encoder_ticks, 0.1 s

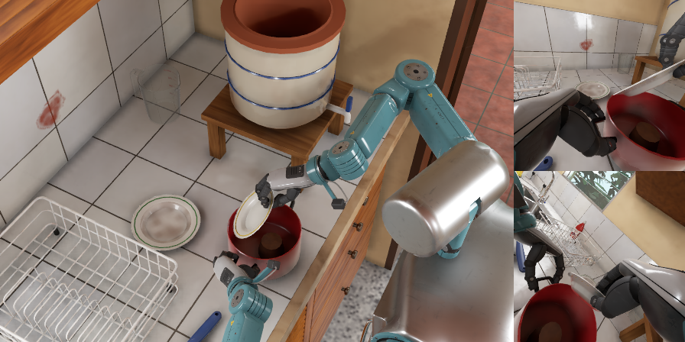R joints 104 47 -93 136 42 -68 76, 465 -87 1079, 29 13 -95, 87 39 32, 0, tips 15 43 121, 20 56 124, 5 57 124. L joints 71 45 -83 121 31 -45 106, 476 27 971, 0 -70 -72, -100 1 0, 46, tips 15 -17 125, 21 -76 125, 4 -79 126. Torso joints 312. Camera 47 723 2270, 32 -56 -76, -88 -48 -1
3232,2588,989,3594,2520,1276,2916,0,15,43,121,20,56,124,5,57,124,2854,2565,1108,3428,2405,1533,3249,46,15,-17,125,21,-76,125,4,-79,126,312

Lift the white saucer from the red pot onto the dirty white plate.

3282,2558,1000,3502,2603,1313,2858,0,17,55,116,20,40,117,5,51,121,2852,2564,1106,3423,2405,1536,3247,31,14,-32,122,20,-68,124,4,-73,124,314
